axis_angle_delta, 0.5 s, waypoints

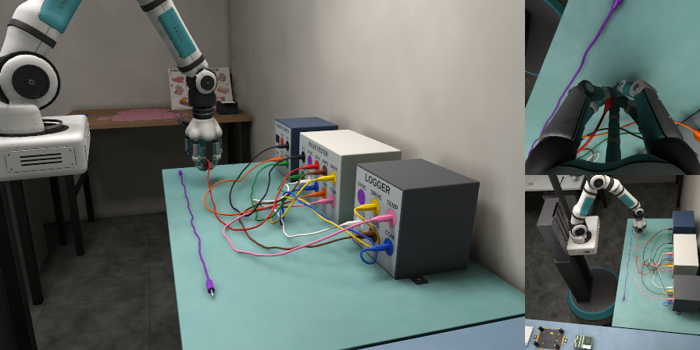R 475 185 59, 2 10 -99, 92 -39 -3, 6, tips 0 -10 143, 12 -4 143, 6 8 142, -5 13 144, -12 -7 144. Base. Camera 217 -1003 393, 33 90 -29, 94 -35 -1

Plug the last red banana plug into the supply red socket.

position: -1.8 1.0 4.4; rotation: 0.35 -0.32 -0.88 20.6; gripper: 0.6; thumb: 0.0 1.6 -1.2; index: -2.4 0.9 -2.0; middle: -1.4 -1.9 -1.7; ring: 1.2 -2.5 -2.0; little: 2.4 1.4 -2.0
base: 0.0 0.0 0.0
